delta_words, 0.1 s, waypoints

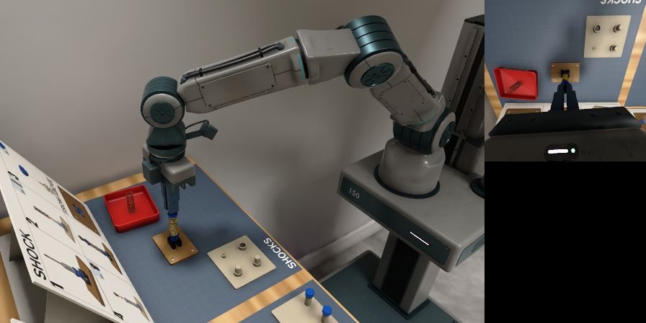R -119 550 637, 0 100 0, 63 0 -78, 5. Base. Camera 1517, 2 57 82, 100 -4 0

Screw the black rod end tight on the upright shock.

R right 2 cw 16 open 16 B500500500
